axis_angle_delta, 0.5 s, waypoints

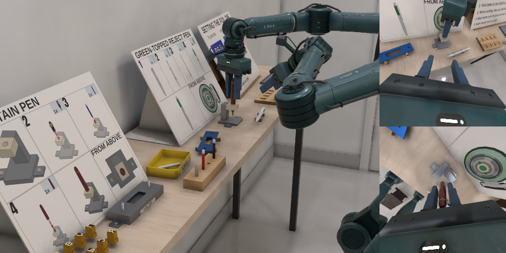R 578 -89 96, 0 0 -100, 84 -54 0, 25. L 442 -5 155, 65 -41 -64, -53 -85 1, 45. Camera 145 1498 579, 32 -88 -34, -94 -34 0

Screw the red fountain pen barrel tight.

right position: -0.1 0.0 4.5; rotation: -0.35 -0.73 0.59 0.1; gripper: 6.0
left position: 0.0 0.0 0.0
